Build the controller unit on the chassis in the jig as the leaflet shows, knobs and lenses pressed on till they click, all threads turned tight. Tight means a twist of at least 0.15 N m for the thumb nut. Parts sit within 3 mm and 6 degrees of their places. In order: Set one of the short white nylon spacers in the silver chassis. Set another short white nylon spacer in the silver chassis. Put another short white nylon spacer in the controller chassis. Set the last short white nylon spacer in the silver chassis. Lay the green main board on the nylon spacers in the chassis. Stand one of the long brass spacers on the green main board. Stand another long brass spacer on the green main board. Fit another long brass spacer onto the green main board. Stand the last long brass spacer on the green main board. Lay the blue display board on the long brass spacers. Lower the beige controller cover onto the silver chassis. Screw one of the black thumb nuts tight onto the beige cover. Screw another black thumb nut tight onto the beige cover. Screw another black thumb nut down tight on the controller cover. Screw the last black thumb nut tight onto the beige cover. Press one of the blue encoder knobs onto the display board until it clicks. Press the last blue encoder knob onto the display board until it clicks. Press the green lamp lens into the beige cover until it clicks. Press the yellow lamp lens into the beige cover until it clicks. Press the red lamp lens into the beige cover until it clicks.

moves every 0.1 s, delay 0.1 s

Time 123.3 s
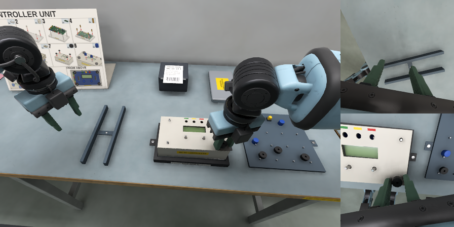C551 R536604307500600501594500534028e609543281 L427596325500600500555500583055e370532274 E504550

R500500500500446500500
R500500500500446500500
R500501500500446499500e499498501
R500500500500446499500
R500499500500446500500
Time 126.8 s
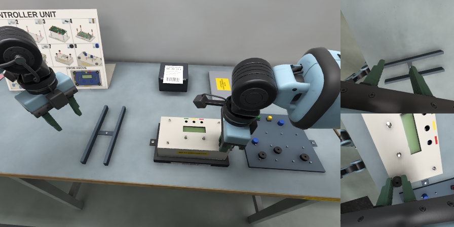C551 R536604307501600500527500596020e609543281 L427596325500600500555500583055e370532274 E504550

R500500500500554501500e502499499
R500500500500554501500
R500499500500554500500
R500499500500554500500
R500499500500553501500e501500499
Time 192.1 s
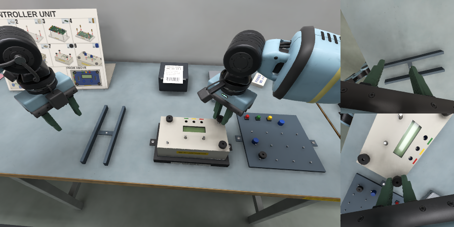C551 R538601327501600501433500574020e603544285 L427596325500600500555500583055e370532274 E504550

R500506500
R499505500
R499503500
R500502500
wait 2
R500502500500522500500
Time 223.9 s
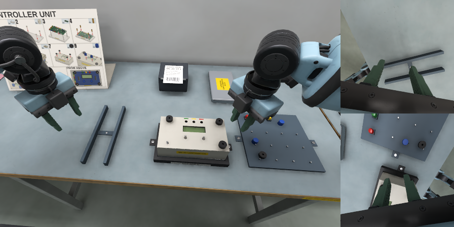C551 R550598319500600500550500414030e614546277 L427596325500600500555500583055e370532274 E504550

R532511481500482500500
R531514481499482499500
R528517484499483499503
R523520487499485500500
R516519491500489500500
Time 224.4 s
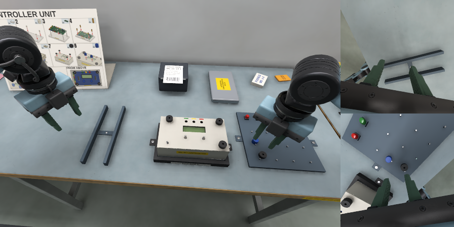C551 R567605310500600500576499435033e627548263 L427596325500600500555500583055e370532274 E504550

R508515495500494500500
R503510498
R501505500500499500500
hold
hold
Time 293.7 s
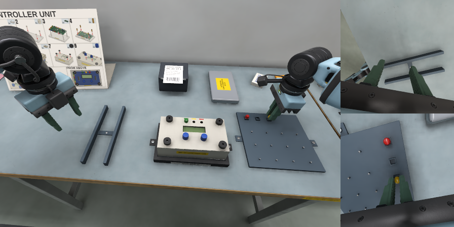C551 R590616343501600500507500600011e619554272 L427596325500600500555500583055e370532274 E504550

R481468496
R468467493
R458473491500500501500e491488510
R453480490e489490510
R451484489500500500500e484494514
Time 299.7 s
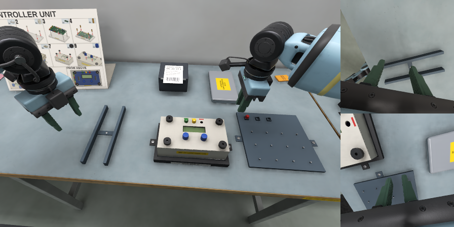C551 R559603342500600500508500600021e608548281 L427596325500600500555500583055e370532274 E504550

R522519507e504509496
R512516504
R504510502
R501504500
hold
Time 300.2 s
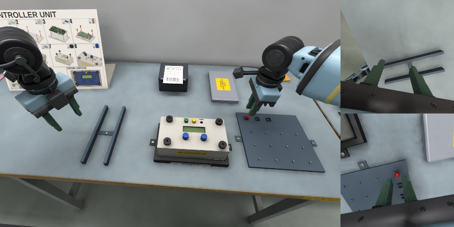C551 R570612345500600500508500600021e611552279 L427596325500600500555500583055e370532274 E504550

hold
hold
R500506500
R500511500
R500515500
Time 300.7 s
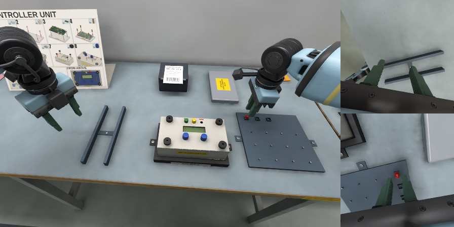C551 R570614345501600500508500600021e611553279 L427596325500600500555500583055e370532274 E504550

R500514500
R500511499
R499505500
hold
R500500500
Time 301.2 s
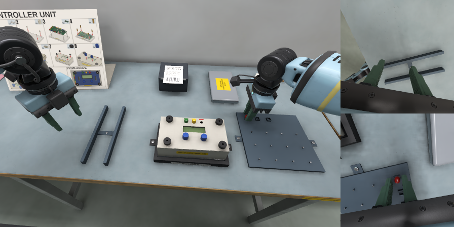C551 R570619345501600500508500600021e610556279 L427596325500600500555500583055e370532274 E504550

R500500500500500500479
hold
R500500500
hold
R500499500
R500493500
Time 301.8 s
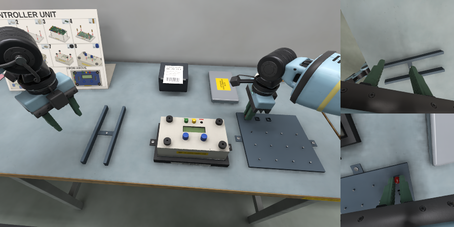C551 R570619345501600500508500600011e610556279 L427596325500600500555500583055e370532274 E504550

R499485500
R493473498
R486464494e500482503
R474464490
R462469486
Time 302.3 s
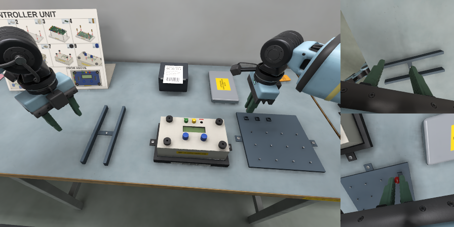C551 R565605343501600501508499600011e610550279 L427596325500600500555500583055e370532274 E504550

R455476484
R451482482
R450490481e478494513
R450495481e476495513
R453502483500501501500
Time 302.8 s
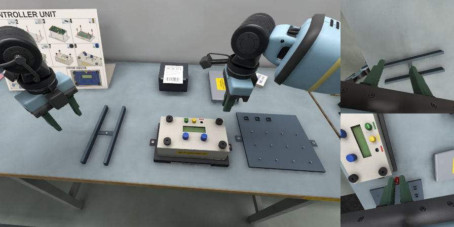C551 R539595334501600501508499600011e602545285 L427596325500600500555500583055e370532274 E504550

R460508485
R474511490
R489512496
R497507499
hold
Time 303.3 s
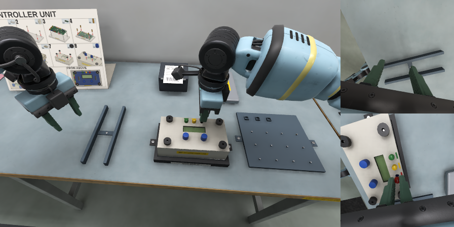C551 R524600328500600501509499600011e592548290 L427596325500600500555500583055e370532274 E504550

R500500500
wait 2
R501503501
R501506501500500499500
R500507500
R499506500
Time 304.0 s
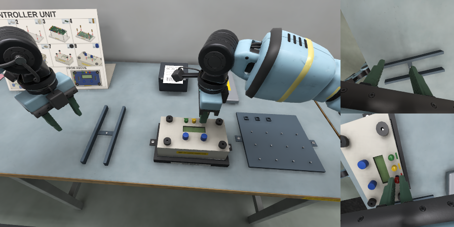C551 R524601328501600501509499600011e592549290 L427596325500600500555500583055e370532274 E504550

hold
R500501500
hold
hold
R500503500
R500505500
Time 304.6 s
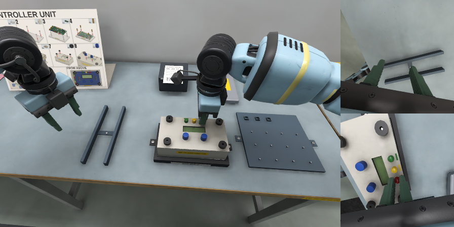C551 R524603328501600501509499600011e592550290 L427596325500600500555500583055e370532274 E504550

R500508500
R500512500
R500515500499500500500
R501517500
hold
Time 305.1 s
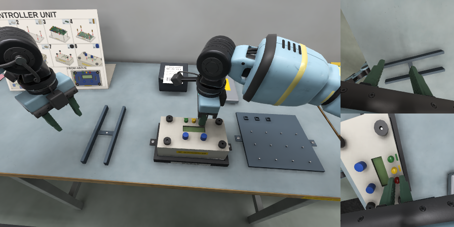C551 R524604329501600501509499600012e591551291 L427596325500600500555500583055e370532274 E504550

hold
hold
R501513500
R501512500
R501509500
R501505500
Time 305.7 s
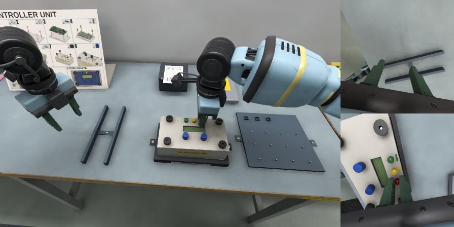C551 R524605329501600501509499600011e592551290 L427596325500600500555500583055e371532274 E504550

R501501500
R501498500
R501497500
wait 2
R500497500
R500497500500500500510
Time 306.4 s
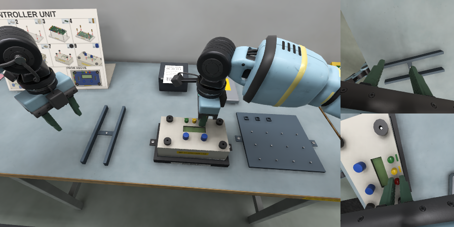C551 R524605328501600500509500600012e592551290 L427596325500600500555500583055e370532274 E504550

hold
hold
hold
R500498500e499496501
R500493500e500493501
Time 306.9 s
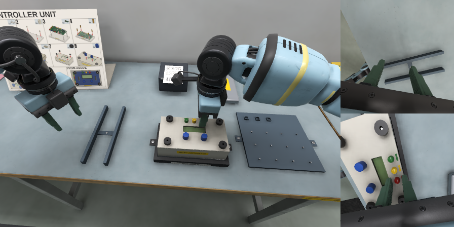C551 R524604328501600500509500600022e592551290 L427596325500600500555500583055e370532274 E504550

R504486497500500500503e505491499
R513478493
R524475488500500500505
R534478483
R539483480500500500505
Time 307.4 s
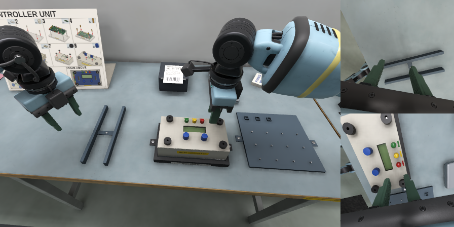C551 R532593324501600501509499600030e598545288 L427596325500600500555500583055e370532274 E504550

R541487479
R539490479499500500504e535493475
R536492481
R528494486
R519496491
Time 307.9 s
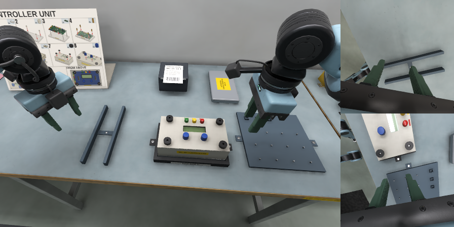C551 R553587313500600500509500600039e617542274 L427596325500600500555500583055e370532274 E504550

R510498495
hold
hold
hold
hold
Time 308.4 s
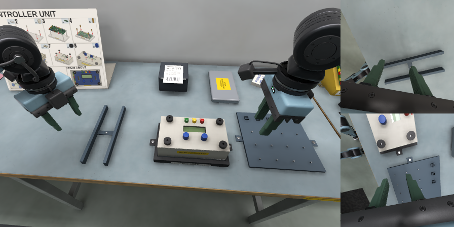C551 R557586311501600500509500600039e622542270 L427596325500600500555500583055e370532274 E504550

hold
hold
hold
hold
hold
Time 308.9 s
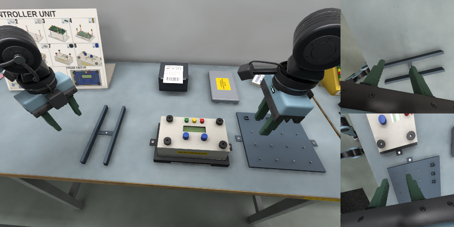C551 R557586311501600500509500600039e622542270 L427596325500600500555500583055e370532274 E504550

done
